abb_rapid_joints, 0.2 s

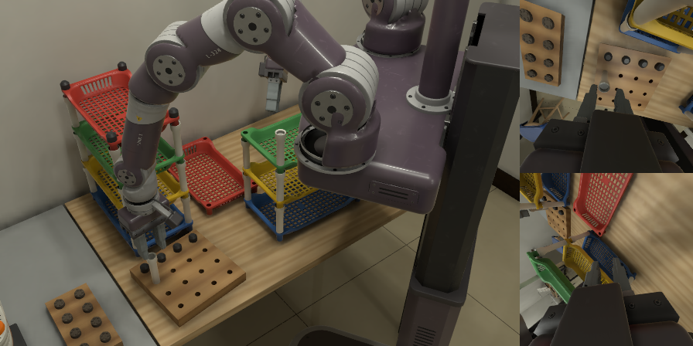R joints 37 57 42 62 32 53 -75, 363 -296 189, -10 61 -79, 14 -78 -61, 25. L joints 6 46 65 50 1 19 -32, 433 225 139, 0 0 -100, -42 -91 0, 34. Torso joints 945. Base. Camera -115 901 1037, 31 -70 -64, -92 -38 -2
T_ROB_R: MoveAbsJ [36.8,57.4,42.4,61.6,32.3,52.6,-74.9], vmax, fine, tool0;
T_ROB_R: g_MoveTo 24.8;
T_ROB_L: MoveAbsJ [5.8,46.4,64.7,49.9,0.7,18.7,-31.6], vmax, fine, tool0;
T_ROB_L: g_MoveTo 33.8;
Set_torso [944.9];
Set_base [0.0,0.0,0.0];

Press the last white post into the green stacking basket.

T_ROB_R: MoveAbsJ [36.5,58.1,42.2,61.1,32.6,52.6,-74.1], vmax, fine, tool0;
T_ROB_L: MoveAbsJ [5.9,47.2,64.4,49.4,0.7,18.8,-31.6], vmax, fine, tool0;
